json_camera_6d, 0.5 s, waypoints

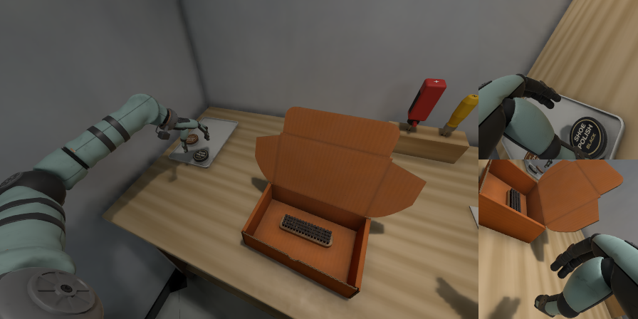R 397 185 294, 4 58 81, -44 -72 54, 35, tips 13 16 104, 17 63 106, 3 63 105. L -145 -55 685, 14 71 69, -76 52 -38, 72, tips 13 3 104, 18 -81 105, 3 -82 105. Base. Head 30 33. Camera 515, -12 -70 -71
{"right": {"position": [0.397, 0.185, 0.294], "rotation": [-0.898, 0.378, -0.225, -0.438, -0.719, 0.540], "gripper": 0.035, "thumb": [0.013, 0.016, 0.104], "index": [0.017, 0.063, 0.106], "middle": [0.003, 0.063, 0.105]}, "left": {"position": [-0.145, -0.055, 0.685], "rotation": [0.630, 0.477, -0.613, -0.764, 0.524, -0.377], "gripper": 0.072, "thumb": [0.013, 0.003, 0.104], "index": [0.018, -0.081, 0.105], "middle": [0.003, -0.082, 0.105]}, "base": [0.000, 0.000, 0.000], "head": [0.525, 0.574]}

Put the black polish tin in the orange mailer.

{"right": {"position": [0.397, 0.185, 0.294], "rotation": [-0.898, 0.378, -0.226, -0.438, -0.719, 0.540], "gripper": 0.035, "thumb": [0.013, 0.016, 0.104], "index": [0.018, 0.063, 0.106], "middle": [0.003, 0.062, 0.105]}, "left": {"position": [-0.140, -0.018, 0.729], "rotation": [0.312, 0.646, -0.696, -0.941, 0.310, -0.134], "gripper": 0.072, "thumb": [0.013, 0.002, 0.104], "index": [0.018, -0.080, 0.105], "middle": [0.003, -0.081, 0.105]}, "base": [0.000, 0.000, 0.000], "head": [0.524, 0.574]}
